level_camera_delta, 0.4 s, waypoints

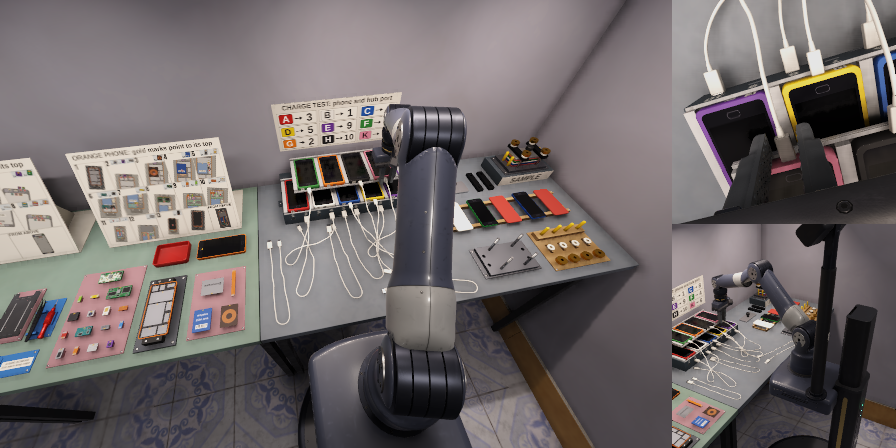R 171 618 673, 0 100 -1, -98 0 -19, 23. Base. Head -11 52. Camera 735, 0 79 61, 100 0 0

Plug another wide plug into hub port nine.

R500479492500499500500 B500500500 E500500
